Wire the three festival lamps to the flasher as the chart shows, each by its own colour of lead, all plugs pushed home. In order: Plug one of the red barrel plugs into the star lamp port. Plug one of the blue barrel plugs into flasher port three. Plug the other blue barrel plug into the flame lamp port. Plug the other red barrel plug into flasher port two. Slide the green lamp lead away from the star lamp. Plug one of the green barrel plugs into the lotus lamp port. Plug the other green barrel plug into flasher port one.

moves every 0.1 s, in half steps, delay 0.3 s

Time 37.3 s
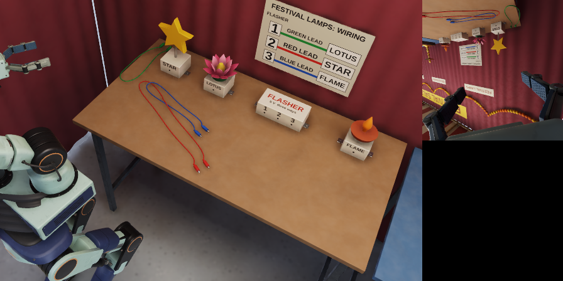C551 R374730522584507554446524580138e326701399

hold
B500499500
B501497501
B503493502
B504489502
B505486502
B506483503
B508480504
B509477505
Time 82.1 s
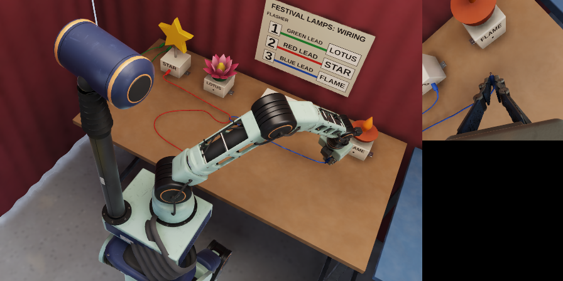C551 R627800477518594529567510427011e547686423

R558522538496474489500
R539520541496480489500
R522514531499488493500
hold
R501500503
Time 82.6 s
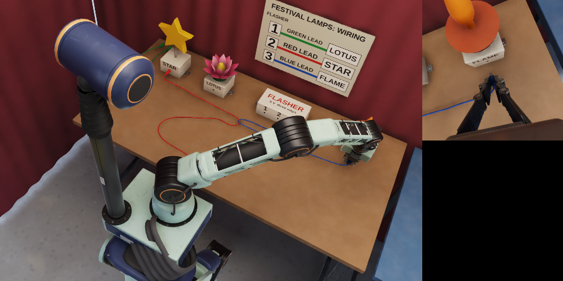C551 R647805482517593532585503448011e562704422

hold
hold
R503500508500498500500
R507500514
R507502514
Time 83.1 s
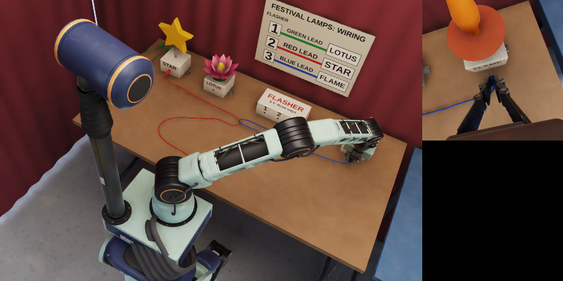C551 R649806485518593533587501451011e564707425

R506500511
R505500509
R505500509
R506500511
R507500514
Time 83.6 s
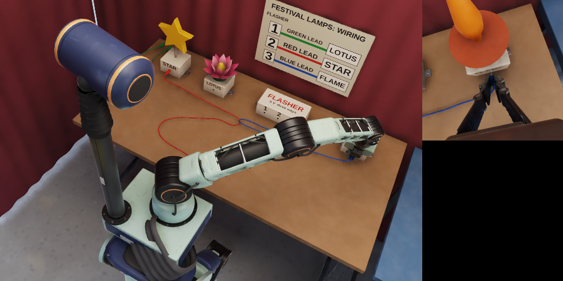C551 R650806488517593533587501452011e565709427

R508500517
R509500519
R511500520
R511500520
R509500515
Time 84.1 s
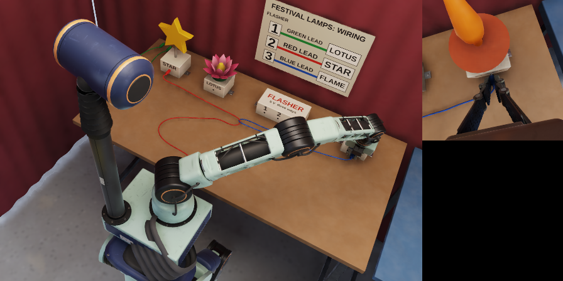C551 R651806489517593532587501451011e566712429

hold
R505500509
R501500503
R500500500
R499500497
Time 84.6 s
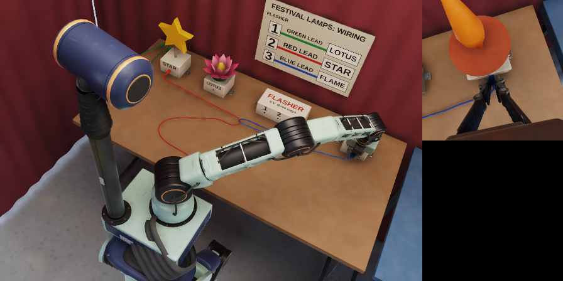C551 R652806490516593532587501451011e566713430

hold
hold
R498498499500500500515
hold
hold
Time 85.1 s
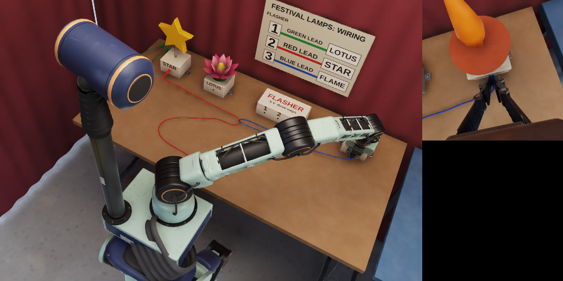C551 R652806490518593533587501451011e566711429

hold
R497498497
R487478486500502500500
R471458472499506502500
R445448466500514504500
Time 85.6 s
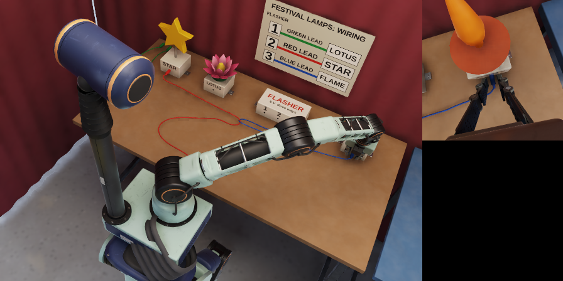C551 R651806490518593533587501451027e566711429

R425454468501522507500
R410466477501528509500
R403484487500532511500
R402494495500534511500
R405498498501534509500
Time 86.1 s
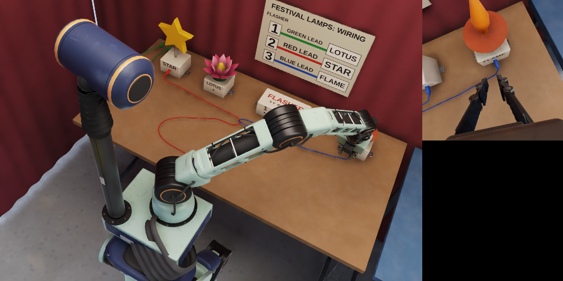C551 R638795482519593531580504440027e556695423

R402498499502536510500
R403500498501536509500
R403500498501536509500
R404498500501534509500
R403498498502534510500
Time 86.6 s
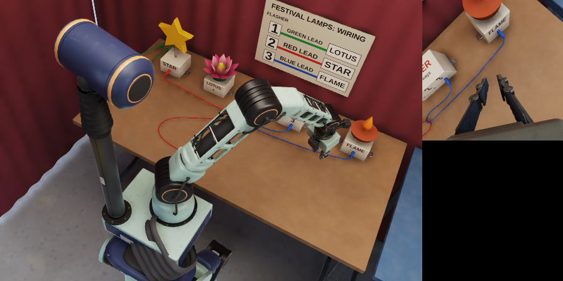C551 R611794480521594526555510417027e536678426

R403500498501536507500
R405502498501536507500
R402502499499536506500
R405502498499536506500
R402504499499536506500
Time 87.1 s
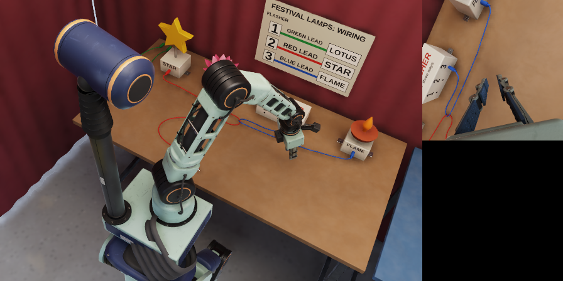C551 R584794479523595519524514404027e516668430

R403506498498536506500
R408506497497536503500
R405506498497538503500
R405508498497538503500
R408508497497538501500
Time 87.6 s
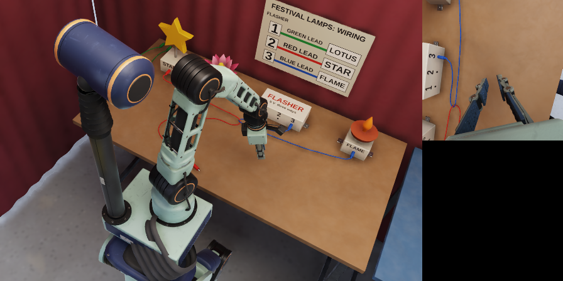C551 R558795478525596510490513401027e499664429

R407508499497538501500
R405508498496538500500
R405510498496536500500
R403510498498536499500
R404508496499538497500
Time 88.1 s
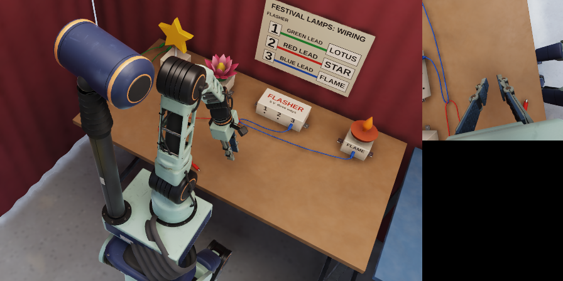C551 R532796478528596498457510411027e490662426

R408508497497536497500
R411508499497534497500
R431508499496528498500
R448506499498520499500
R474502500499510502500
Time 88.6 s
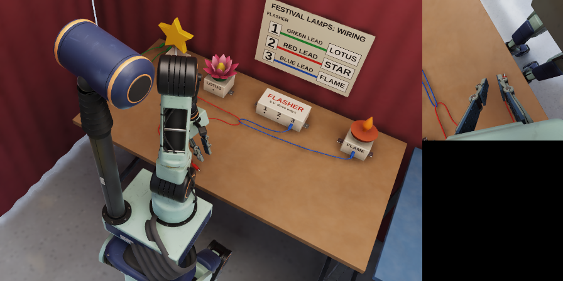C551 R507798476530594486430512429027e488663430

hold
hold
hold
R506524496500492500500
R513548490500484500500
